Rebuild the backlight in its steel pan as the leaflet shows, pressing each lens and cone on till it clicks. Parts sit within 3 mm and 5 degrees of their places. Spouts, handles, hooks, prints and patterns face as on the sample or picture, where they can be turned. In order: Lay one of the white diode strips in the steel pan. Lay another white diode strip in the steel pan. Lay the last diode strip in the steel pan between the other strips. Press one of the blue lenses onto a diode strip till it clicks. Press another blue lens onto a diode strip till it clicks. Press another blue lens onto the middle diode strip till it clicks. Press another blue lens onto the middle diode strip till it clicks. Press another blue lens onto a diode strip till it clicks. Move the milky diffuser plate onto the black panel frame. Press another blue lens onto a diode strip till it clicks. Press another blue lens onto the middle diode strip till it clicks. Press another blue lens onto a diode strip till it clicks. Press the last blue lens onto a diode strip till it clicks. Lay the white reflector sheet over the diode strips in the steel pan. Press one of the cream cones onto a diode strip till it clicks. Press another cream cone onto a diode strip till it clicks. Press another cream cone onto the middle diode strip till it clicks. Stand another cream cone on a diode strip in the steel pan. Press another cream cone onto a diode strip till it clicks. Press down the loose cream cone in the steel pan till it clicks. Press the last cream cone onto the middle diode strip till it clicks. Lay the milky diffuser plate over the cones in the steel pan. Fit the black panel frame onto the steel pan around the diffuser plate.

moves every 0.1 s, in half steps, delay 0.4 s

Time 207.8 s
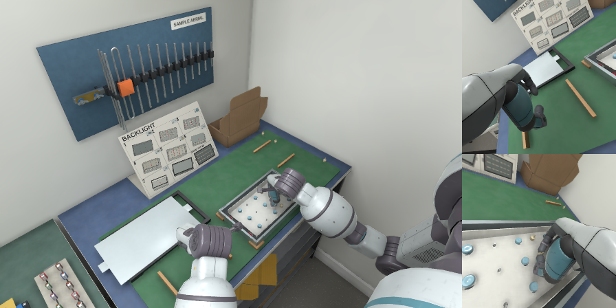C541 R547731444500600500500500600000t524544632i527571635m509556579e643723373 L473710369500600500571500430016t524467633i526416635m508445593e491696242

R498498500t500498500i500501500
Ri500501500
Rt500500501
Ri499503500m500499505
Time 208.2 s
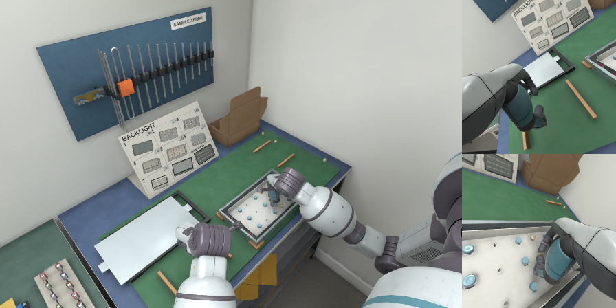C541 R546731444500600500500500600001t524543632i527572635m509556579e643723373 L472710370500600500571500430016t524467633i526416635m508445593e490696243

Rt500500501m500498509
Rm500498509
R502504500t500499500m500500507
Rt500499500m500501505
hold
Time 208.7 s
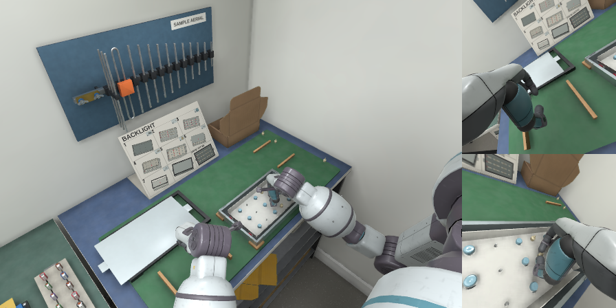C541 R546731444500600500500500600003t524541632i527574635m509555580e642723373 L472710370500600500571500430016t524467633i526416635m508445593e490696243

hold
R500484498t501498500i500502500
R504466501
R522456518500496500500m500500501e509492529
